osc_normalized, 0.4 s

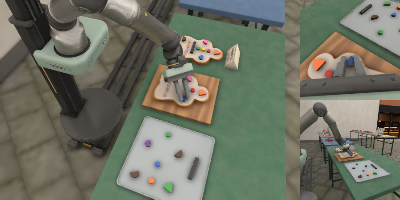R 593 -114 49, 46 -56 -68, -77 -64 0, 20. Camera 624 -662 783, -17 55 -82, 95 31 1

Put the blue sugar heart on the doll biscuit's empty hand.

[-0.001, 0.003, 0.002, 0.000, 0.000, 0.000, 0.42]
